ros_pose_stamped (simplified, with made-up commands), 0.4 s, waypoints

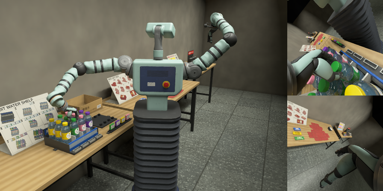R 380 -409 612, 0 0 -100, 100 0 0, 81, tips 13 -10 103, 18 89 104, 3 90 105. L -224 530 157, 3 -2 -100, -84 54 -3, 20, tips 13 -21 104, 17 -55 105, 3 -52 105. Base. Camera -1565 -8 759, 95 6 -30, 7 -100 0
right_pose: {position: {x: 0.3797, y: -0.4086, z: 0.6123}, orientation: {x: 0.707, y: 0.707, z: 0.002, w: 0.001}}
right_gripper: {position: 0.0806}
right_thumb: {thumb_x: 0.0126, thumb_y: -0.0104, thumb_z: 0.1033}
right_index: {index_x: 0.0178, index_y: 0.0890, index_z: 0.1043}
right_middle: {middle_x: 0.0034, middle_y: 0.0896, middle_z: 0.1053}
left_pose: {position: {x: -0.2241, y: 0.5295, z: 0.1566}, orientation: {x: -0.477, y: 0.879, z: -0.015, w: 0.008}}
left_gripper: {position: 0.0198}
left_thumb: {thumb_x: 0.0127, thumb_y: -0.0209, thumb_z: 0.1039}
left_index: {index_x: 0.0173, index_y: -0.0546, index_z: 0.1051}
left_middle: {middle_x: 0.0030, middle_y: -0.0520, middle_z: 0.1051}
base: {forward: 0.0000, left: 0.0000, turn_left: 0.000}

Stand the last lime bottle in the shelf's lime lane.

right_pose: {position: {x: 0.3795, y: -0.4087, z: 0.6123}, orientation: {x: 0.707, y: 0.707, z: 0.001, w: 0.000}}
right_thumb: {thumb_x: 0.0126, thumb_y: -0.0103, thumb_z: 0.1033}
left_pose: {position: {x: -0.2241, y: 0.5302, z: 0.1588}, orientation: {x: -0.477, y: 0.879, z: -0.015, w: 0.007}}
left_gripper: {position: 0.0211}
left_thumb: {thumb_x: 0.0127, thumb_y: -0.0199, thumb_z: 0.1039}
left_index: {index_x: 0.0173, index_y: -0.0559, index_z: 0.1052}
left_middle: {middle_x: 0.0030, middle_y: -0.0530, middle_z: 0.1051}
base: {forward: 0.0001, left: 0.0001, turn_left: 0.000}
